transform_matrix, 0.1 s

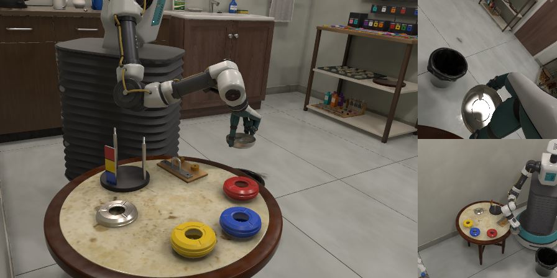R 498 -240 590, 0 1 -100, 42 91 1, 91, tips 15 -5 125, 24 100 125, 6 100 126, -10 43 56, -22 42 51. Base. Camera 603 -1339 1030, -17 91 -38, 97 21 6
matrix: -0.905 0.425 0.004 0.498 0.425 0.905 0.015 -0.240 0.003 0.015 -1.000 0.590; gripper: 0.091; thumb: 0.015 -0.005 0.125; index: 0.024 0.100 0.125; middle: 0.006 0.100 0.126; ring: -0.010 0.043 0.056; little: -0.022 0.042 0.051
base: 0.000 0.000 0.000

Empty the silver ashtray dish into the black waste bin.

matrix: -0.905 0.424 0.004 0.498 0.424 0.905 0.014 -0.240 0.003 0.014 -1.000 0.591; gripper: 0.075; thumb: 0.015 0.016 0.127; index: 0.023 0.087 0.128; middle: 0.006 0.090 0.126; ring: -0.010 0.044 0.056; little: -0.021 0.042 0.051
base: 0.000 0.000 0.103
